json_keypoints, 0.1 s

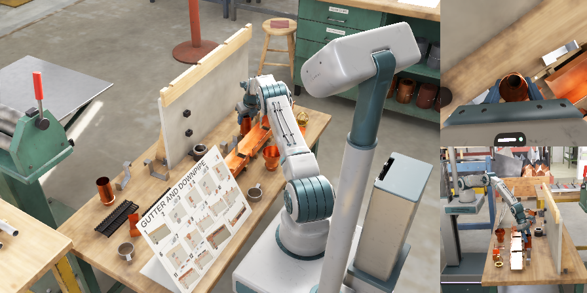R 599 -542 88, 31 -16 -94, -46 -89 0, 49. Base. Camera -221 768 1211, 46 -62 -64, -82 -57 -4
{"arm": {"points": [562.2, -522.1, 200.8, 615.1, -511.1, 88.2, 583.0, -572.4, 88.4]}, "base": [0.0, 0.0, 0.000]}

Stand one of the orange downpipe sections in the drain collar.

{"arm": {"points": [562.2, -522.3, 208.6, 612.8, -515.5, 96.1, 585.4, -568.1, 96.2]}}
